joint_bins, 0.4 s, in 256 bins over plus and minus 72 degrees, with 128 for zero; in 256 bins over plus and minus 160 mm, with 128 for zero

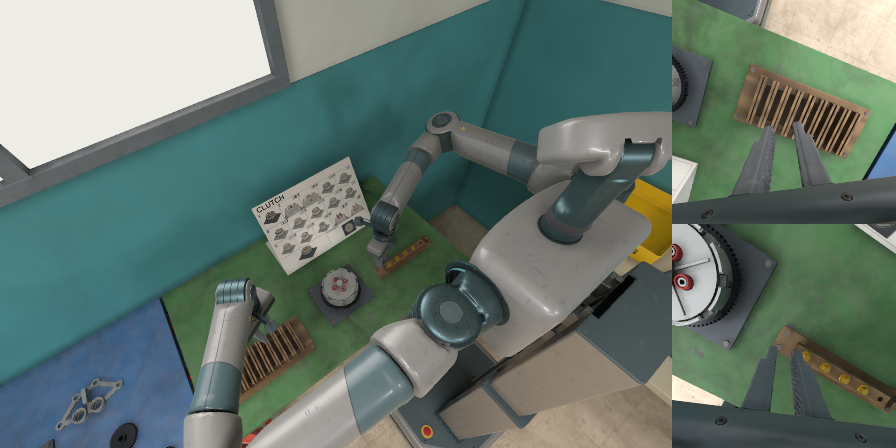R joints 82 4 -107 113 75 -77 -90, 406 78 93, 0 0 -100, 37 -93 0, 19. L joints 97 94 -106 125 -96 83 -120, 380 526 198, 1 0 -100, -48 88 0, 25. Torso joints 815. Base. Camera -1 473 1065, 53 -30 -80, -57 -82 -8

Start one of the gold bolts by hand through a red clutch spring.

130 132 119 131 125 136 87 38 128 128 128 128 128 128 128 49 128 128 128 128
